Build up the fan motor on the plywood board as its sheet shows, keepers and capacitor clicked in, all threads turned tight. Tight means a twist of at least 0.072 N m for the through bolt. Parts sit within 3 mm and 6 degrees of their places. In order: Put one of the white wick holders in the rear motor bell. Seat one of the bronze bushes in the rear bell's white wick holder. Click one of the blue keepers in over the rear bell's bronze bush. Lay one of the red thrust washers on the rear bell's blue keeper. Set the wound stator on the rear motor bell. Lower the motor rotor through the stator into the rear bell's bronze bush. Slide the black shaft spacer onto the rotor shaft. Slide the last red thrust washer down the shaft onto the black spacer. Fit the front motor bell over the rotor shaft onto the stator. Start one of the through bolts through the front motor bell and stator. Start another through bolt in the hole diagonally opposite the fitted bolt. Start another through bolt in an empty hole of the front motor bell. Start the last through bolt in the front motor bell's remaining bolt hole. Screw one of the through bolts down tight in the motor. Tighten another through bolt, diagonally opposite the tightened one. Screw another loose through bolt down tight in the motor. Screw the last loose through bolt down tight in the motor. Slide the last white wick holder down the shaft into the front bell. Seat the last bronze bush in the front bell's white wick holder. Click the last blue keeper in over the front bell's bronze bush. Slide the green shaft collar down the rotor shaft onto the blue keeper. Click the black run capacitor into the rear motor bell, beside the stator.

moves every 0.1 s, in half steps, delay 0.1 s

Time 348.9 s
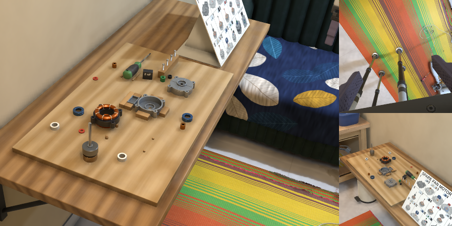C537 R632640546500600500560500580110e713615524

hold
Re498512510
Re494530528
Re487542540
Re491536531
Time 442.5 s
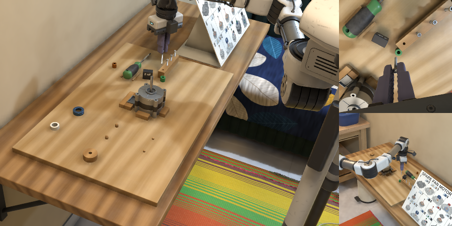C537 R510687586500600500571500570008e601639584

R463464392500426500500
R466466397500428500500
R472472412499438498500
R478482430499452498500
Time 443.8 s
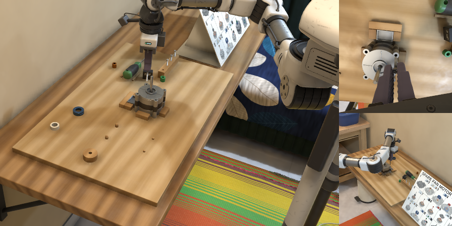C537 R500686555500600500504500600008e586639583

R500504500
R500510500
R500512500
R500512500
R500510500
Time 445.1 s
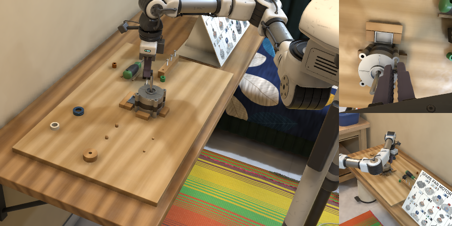C537 R500692555500600500504500600008e586642583

R500510500
R500512500
R500512500
R500510500
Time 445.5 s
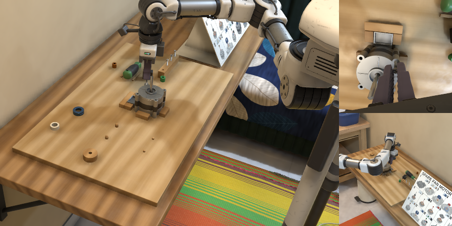C537 R500694555500600500504500600008e586643584

R500510500
R500510500
R500512500
R500512500
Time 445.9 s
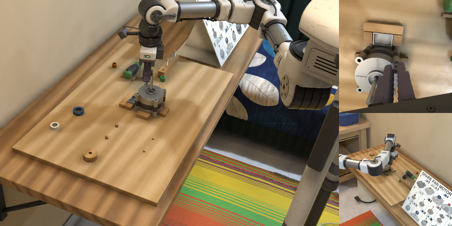C537 R500696555500600500504500600008e586644584

R500512500
R500510500
R500510500
hold
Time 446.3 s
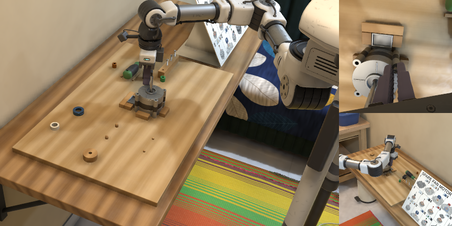C537 R500699555500600500504500600008e586645584

hold
R502500499500500500500
hold
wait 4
R501500497499546498500
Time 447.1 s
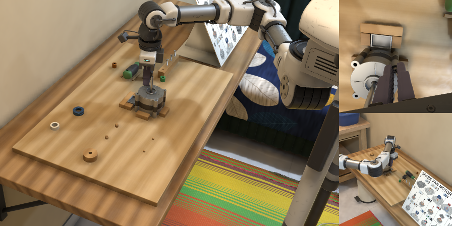C537 R500700555499600500504500600008e586645584

R501500497499594498500
R501500497500616500500
R501500497500618500500
R501500497500618500500
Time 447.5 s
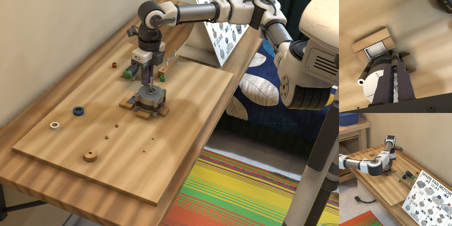C537 R500700556500600501563500578008e586644584

R501500497498620501500
R501500497498620501500
R501498497500618500500
R501498497500618500500e502490499
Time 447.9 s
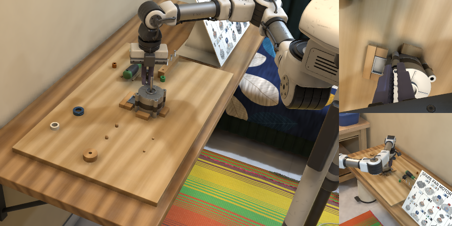C537 R500700556500600500600500503008e586641583

R501498497501618502500
R501498497501620502500
R501498497499620503500
R501498497498618501500
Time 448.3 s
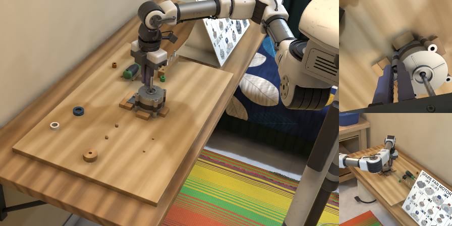C537 R500700556500600501567500426008e586638583

R501498497500618500500
R501498497500618500500
R499498498500618500500e499488498
R499498498501618502500
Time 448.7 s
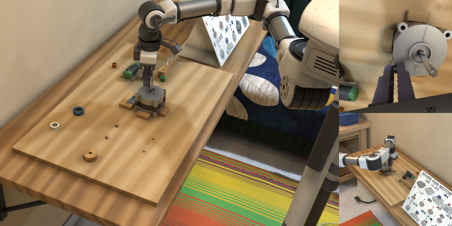C537 R500700555500600500488500401008e587634582

R499498498501618502500
R499498498500618500500
R499498498500618500500
R499498498500618500500
